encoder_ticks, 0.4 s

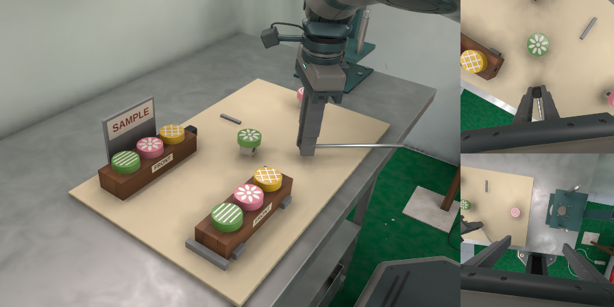R joints 113 7 -79 104 -64 98 -80, 436 71 244, 0 0 -100, 0 -100 0, 128. L joints -39 119 31 137 98 -67 103, 409 349 40, 0 0 -100, 65 -76 -1, 19. Torso joints 616. Base. Camera 158 953 464, 46 -67 -58, -81 -59 4
3332,2130,1151,3226,1314,3158,1141,128,1608,3404,2403,3603,3162,1291,3218,19,616,0,0,2048

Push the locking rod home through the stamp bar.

3331,2130,1151,3227,1313,3157,1141,128,1580,3420,2433,3615,3156,1295,3026,9,617,0,0,2048
